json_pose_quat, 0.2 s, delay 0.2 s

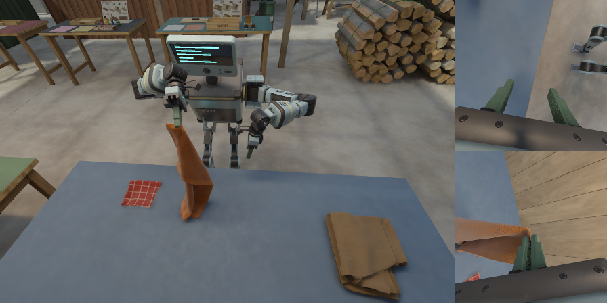R 680 -36 1280, 85 17 -49, 50 1 87, 3. L 488 221 953, 9 -22 -97, -100 1 -9, 61. Base. Camera 1240 205 1736, -69 -9 -72, -9 100 -4
{"right": {"position": [0.680, -0.036, 1.280], "rotation": [0.302, 0.577, 0.642, 0.404], "gripper": 0.003}, "left": {"position": [0.488, 0.221, 0.953], "rotation": [0.044, 0.695, -0.709, 0.110], "gripper": 0.061}, "base": [0.000, 0.000, 0.000]}

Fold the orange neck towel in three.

{"right": {"gripper": 0.006}, "base": [-0.075, 0.031, 0.000]}
